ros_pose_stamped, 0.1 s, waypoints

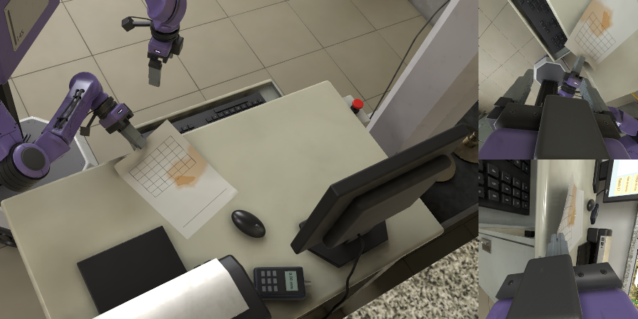R 476 -119 32, 84 -23 -50, 48 -14 87, 1. L 489 -16 257, 0 0 -100, 0 -100 0, 94. Camera 729 -917 1325, 2 55 -84, 95 25 18
right_pose: {position: {x: 0.4764, y: -0.1186, z: 0.0324}, orientation: {x: 0.690, y: 0.522, z: 0.303, w: 0.399}}
right_gripper: {position: 0.0015}
left_pose: {position: {x: 0.4890, y: -0.0162, z: 0.2565}, orientation: {x: -1.000, y: 0.000, z: 0.000, w: 0.000}}
left_gripper: {position: 0.0940}

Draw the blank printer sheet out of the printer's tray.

right_pose: {position: {x: 0.4769, y: -0.1180, z: 0.0326}, orientation: {x: 0.689, y: 0.524, z: 0.305, w: 0.398}}
right_gripper: {position: 0.0000}
left_pose: {position: {x: 0.4888, y: -0.0159, z: 0.2567}, orientation: {x: -1.000, y: 0.000, z: 0.000, w: 0.000}}
